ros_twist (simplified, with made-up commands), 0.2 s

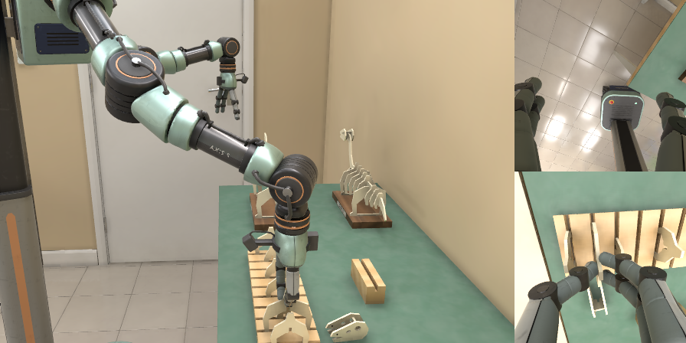R 315 -691 90, 6 11 -99, 41 90 13, 0, tips 0 -10 145, 12 6 146, -12 6 146. L 643 252 242, 0 0 -100, 0 -100 0, 126, tips 0 75 145, 12 -74 147, -12 -74 147. Base. Camera -98 -1324 568, 46 83 -30, 88 -48 1

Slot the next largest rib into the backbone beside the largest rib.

right_twist: {linear: {x: 0.018, y: 0.030, z: 0.095}, angular: {x: 0.00, y: 0.00, z: 0.00}}
right_gripper: {position: 0.000}
right_thumb: {thumb_x: 0.000, thumb_y: 0.018, thumb_z: -0.013}
right_index: {index_x: 0.000, index_y: -0.017, index_z: -0.008}
right_middle: {middle_x: 0.000, middle_y: -0.012, middle_z: -0.008}
left_twist: {linear: {x: 0.000, y: 0.000, z: 0.000}, angular: {x: 0.00, y: 0.00, z: 0.00}}
left_gripper: {position: 0.126}
left_thumb: {thumb_x: 0.000, thumb_y: 0.000, thumb_z: 0.000}
left_index: {index_x: 0.000, index_y: 0.000, index_z: 0.000}
left_middle: {middle_x: 0.000, middle_y: 0.000, middle_z: 0.000}
cmd_vel: {linear: {x: 0.000, y: 0.000}, angular: {z: 0.00}}
